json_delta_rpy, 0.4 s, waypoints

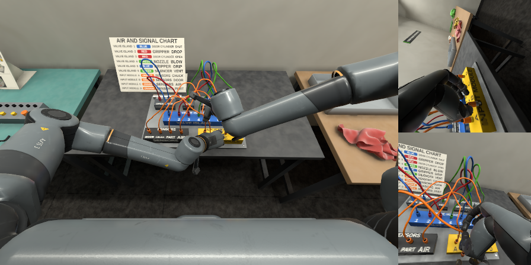R 516 -28 217, 3 36 -93, 91 -39 -12, 0, tips 17 37 107, 24 51 109, 6 45 63, -14 42 56. L 472 -57 99, 59 9 -81, -23 97 -7, 24, tips 17 -27 124, 25 -67 125, 6 -67 124, -14 -67 121. Base. Head 0 57. Camera 120 0 713, 54 0 -84, 0 -100 0

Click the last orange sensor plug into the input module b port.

{"right": {"thumb": {"thumb_x": 0.4, "thumb_y": 6.4, "thumb_z": -2.9}, "index": {"index_x": -1.0, "index_y": -5.8, "index_z": -3.8}, "middle": {"middle_x": 0.0, "middle_y": 0.0, "middle_z": -0.1}, "ring": {"ring_x": 0.1, "ring_y": 0.0, "ring_z": -0.1}}, "left": {"thumb": {"thumb_x": 0.3, "thumb_y": -0.2, "thumb_z": 0.1}, "index": {"index_x": 0.0, "index_y": 0.1, "index_z": -0.2}, "middle": {"middle_x": 0.0, "middle_y": 0.1, "middle_z": 0.1}, "ring": {"ring_x": -0.2, "ring_y": 0.0, "ring_z": 0.0}}, "base": {"forward": 0.1, "left": 0.0, "turn_left": 0.0}}
